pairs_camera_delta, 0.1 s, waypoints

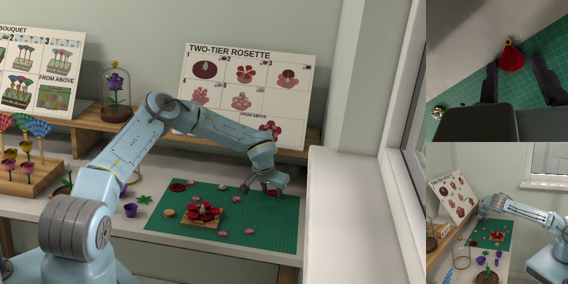R 171 151 1493, 16 71 69, 83 28 -48, 42. Camera 775, 5 -90 -42

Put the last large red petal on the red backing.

position x=+0 y=+0 z=+0 grip=-14
